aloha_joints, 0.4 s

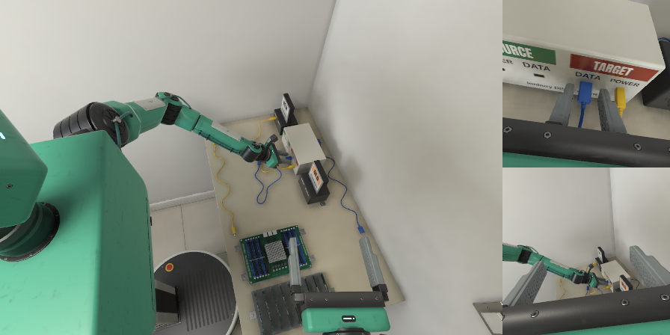R joints 31 29 -4 132 -87 67 -16, 472 -110 595, 25 96 -7, 97 -25 0, 110. L joints 23 50 -58 82 -18 -25 -93, 650 400 47, 84 -1 -55, -1 -100 1, 32. Torso joints 884. Base. Camera 317 -176 1019, 14 50 -85, 96 -26 0
[0.407, 0.877, -1.019, 1.436, -0.317, -0.444, -1.628, 0.29, 0.534, 0.503, -0.072, 2.304, -1.511, 1.175, -0.279, 1.00, 0.884, 0.000, 0.000, 0.000]

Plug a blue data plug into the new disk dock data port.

[0.383, 0.940, -1.022, 1.610, -0.204, -0.667, -1.637, 0.29, 0.536, 0.503, -0.071, 2.303, -1.510, 1.176, -0.278, 1.00, 0.883, 0.000, 0.000, 0.000]
